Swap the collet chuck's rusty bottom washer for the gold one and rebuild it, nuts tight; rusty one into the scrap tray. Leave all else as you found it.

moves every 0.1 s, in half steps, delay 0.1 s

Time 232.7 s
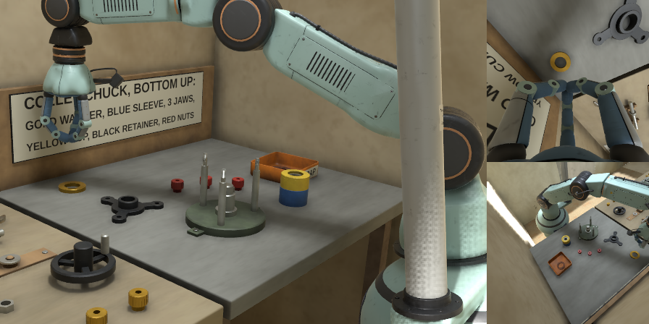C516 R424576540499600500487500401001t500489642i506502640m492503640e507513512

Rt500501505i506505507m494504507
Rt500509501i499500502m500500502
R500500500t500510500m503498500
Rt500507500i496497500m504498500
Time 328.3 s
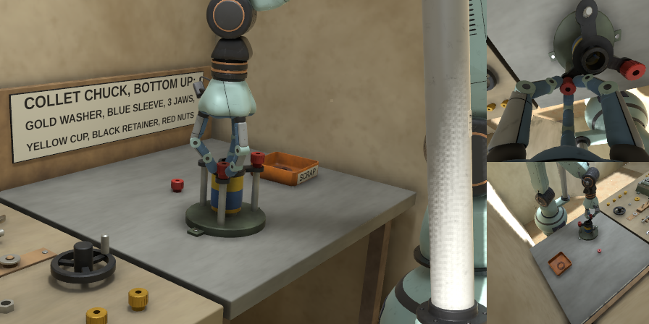C516 R499576500500600500600500509019t500482646i515509646m485510646e572467489

Rt500506497i491497496m507494496
Rt500505498i494497497m505496497
R500498500500496500500t500502499i498499499m502499499
R500498500500488500500t500499500i501500500m500501500
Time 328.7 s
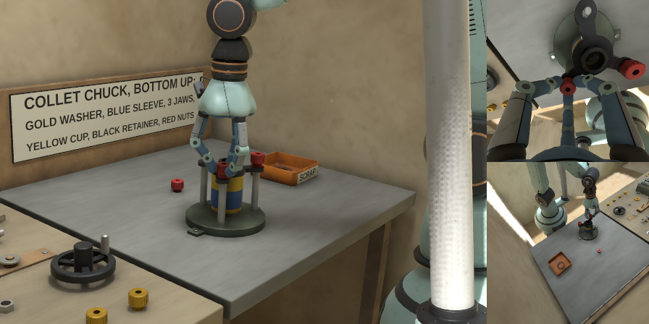C516 R499576500500600500599500510021t500482646i516509646m484510646e572467489

R501500498500452500500t500497500i503501500m498502500
R501500498500416500500
R500500500500400500500
R499500502500396500500
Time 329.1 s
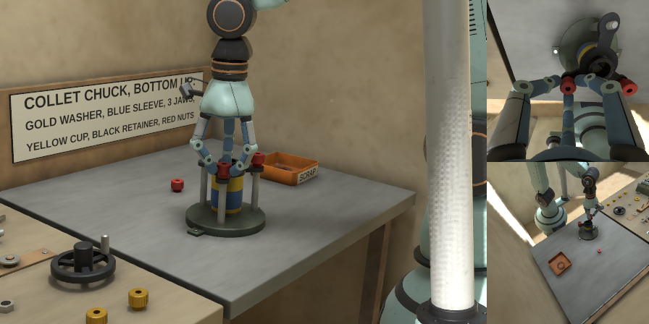C516 R499576500500600500586500551026t500479646i518510646m483511646e572467489

R500500500499396502500t500499500m499500500
R500500500499396502500i501501500m498500500
R500500500500396500500t500498501i501501501m498500501
R500500500500396500500
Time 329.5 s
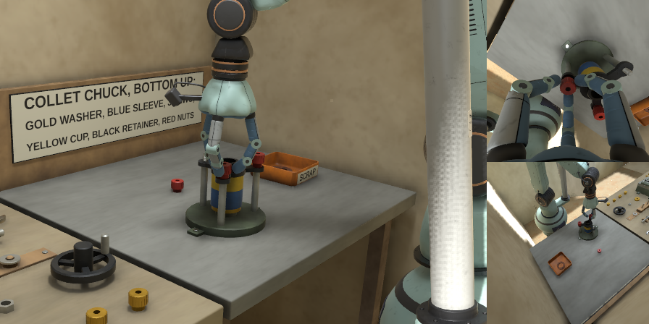C516 R499576500500600500515500599028t500478646i519511646m481511646e572467489

R500500500500398500500i501501501
R500500500502396501500
R500500500500394500500
R500500500500396500500
